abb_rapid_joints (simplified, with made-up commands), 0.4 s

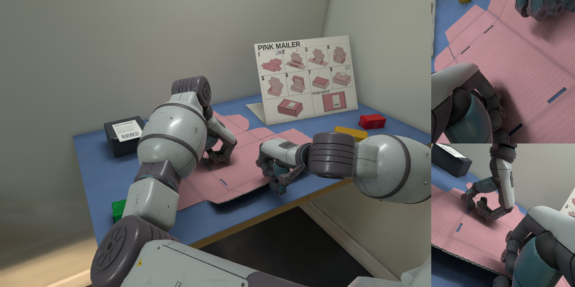R joints 80 26 -67 122 6 -91 66, 680 60 28, 29 2 -96, 95 10 29, 0, tips 24 25 133, 29 40 104, 8 42 103. L joints 85 28 -41 78 67 -93 -51, 823 169 -9, -1 27 -96, -11 96 27, 0, tips 21 -27 130, 29 -40 104, 6 -39 99. Torso joints 363. Base. Camera 128 387 541, 80 -26 -54, -31 -95 0
T_ROB_R: MoveAbsJ [79.9,26.2,-67.1,122.0,6.1,-91.2,66.2], v10, fine, tool0;
T_ROB_R: g_MoveTo 0.0;
T_ROB_R: Set_thumb [24.2,24.8,133.5];
T_ROB_R: Set_index [28.9,39.8,103.7];
T_ROB_R: Set_middle [7.7,42.0,102.6];
T_ROB_L: MoveAbsJ [85.2,27.6,-41.2,77.9,67.0,-93.1,-51.0], v10, fine, tool0;
T_ROB_L: g_MoveTo 0.0;
T_ROB_L: Set_thumb [20.8,-26.7,129.9];
T_ROB_L: Set_index [28.8,-40.2,103.7];
T_ROB_L: Set_middle [5.7,-39.0,98.9];
Set_torso [362.6];
Set_base [0.0,0.0,0.0];

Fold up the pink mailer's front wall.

T_ROB_R: MoveAbsJ [81.1,25.0,-70.4,120.1,-10.5,-88.0,70.5], v150, fine, tool0;
T_ROB_R: Set_thumb [23.7,24.9,133.0];
T_ROB_R: Set_middle [7.7,42.3,101.9];
T_ROB_L: MoveAbsJ [84.5,27.5,-41.3,77.1,67.2,-92.6,-51.6], v20, fine, tool0;
T_ROB_L: g_MoveTo 0.3;
T_ROB_L: Set_thumb [24.0,-25.2,133.8];
T_ROB_L: Set_index [28.9,-40.9,104.2];
T_ROB_L: Set_middle [8.1,-43.2,103.4];
Set_base [-0.2,-0.1,0.0];
